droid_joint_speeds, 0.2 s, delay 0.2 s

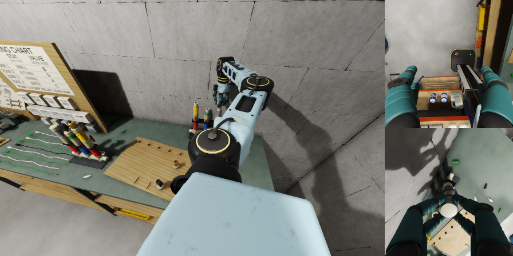R joints 80 115 -85 52 -85 90 -8, 92 -779 296, -2 0 -100, -58 81 1, 9, tips 19 -12 131, 19 13 130, -19 13 131, -19 -13 130. L joints 132 78 -95 134 -57 109 -28, 291 259 446, 0 0 -100, 0 -100 0, 112, tips 19 66 131, 19 -66 131, -19 -66 131, -19 66 131. Torso joints 830. Base. Head -74 43. Camera 73 -82 716, 20 -71 -68, -96 -27 0

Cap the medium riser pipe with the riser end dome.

[0.05, 0.04, -0.17, 0.08, 0.05, -0.14, 0.02, 1.00, 0.000, 0.000, 0.000, 0.000, 0.000, 0.000, 0.000, 0.000, 0.000, 0.000, 0.000, 0.000, 0.00, 0.00, 0.00, 0.00, 0.00, 0.00, 0.00, 0.00, 0.000, 0.000, 0.000, 0.000, 0.000, 0.000, 0.000, 0.000, 0.000, 0.000, 0.000, 0.000, 0.000, 0.000, 0.000, 0.00, 0.00, 0.00]
